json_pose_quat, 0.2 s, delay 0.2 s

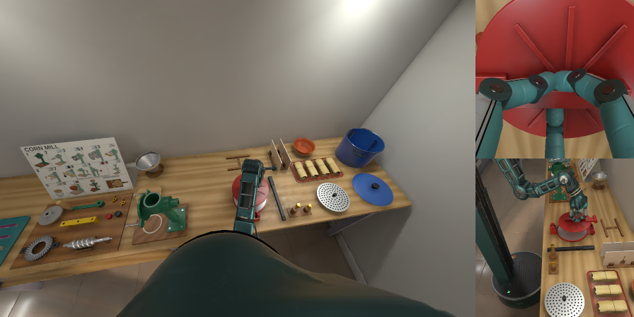R 479 -179 110, 0 0 -100, -83 56 0, 12, tips 0 -6 150, 5 3 151, -27 16 152. Base. Camera 108 -17 823, 60 -13 -79, -22 -98 0
{"arm": {"position": [0.479, -0.179, 0.110], "rotation": [0.000, 0.470, -0.882, -0.001], "gripper": 0.012, "thumb": [0.000, -0.006, 0.150], "index": [0.005, 0.003, 0.151], "middle": [-0.027, 0.016, 0.152]}, "base": [0.000, 0.000, 0.000]}

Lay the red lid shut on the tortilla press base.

{"arm": {"position": [0.469, -0.180, 0.105], "rotation": [-0.002, 0.470, -0.883, -0.003], "gripper": 0.032, "thumb": [0.000, 0.022, 0.128], "index": [-0.030, -0.017, 0.114], "middle": [0.015, -0.008, 0.122]}}
